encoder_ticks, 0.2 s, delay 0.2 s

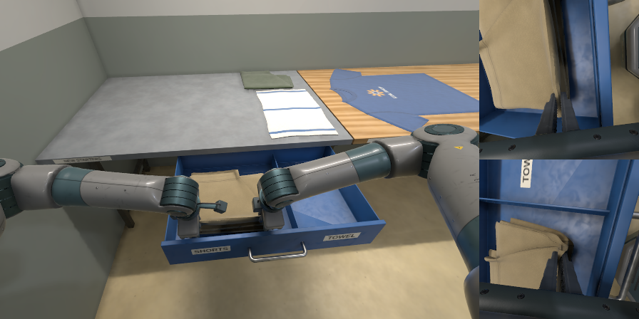R joints 81 35 -104 127 -129 81 8, 531 -132 701, 35 0 -94, -94 1 -35, 8. L joints 78 28 -100 123 52 -86 9, 534 77 700, 35 0 -94, -94 1 -35, 9. Torso joints 572. Base. Head -7 41. Camera 139 -10 1304, 74 -9 -66, -12 -99 0
2966,2452,860,3491,581,2971,2143,8,2932,2367,906,3451,2634,1075,2146,9,572,0,0,2048,1970,2518

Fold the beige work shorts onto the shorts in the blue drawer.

2967,2447,860,3489,585,2979,2148,44,2931,2367,906,3450,2634,1076,2145,44,572,0,0,2048,1969,2518
